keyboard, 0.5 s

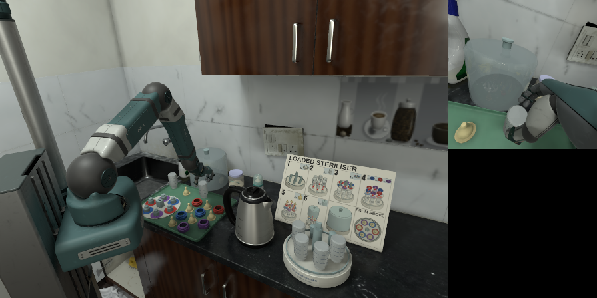R -157 654 1163, -27 91 31, 76 0 65, 56, tips 15 11 124, 24 82 125, 7 83 126. Base. Camera 752, -3 38 92, 100 7 0

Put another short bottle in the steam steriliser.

> f15 x18 thumb 0 6 0 index 0 -8 0 middle 0 -9 0
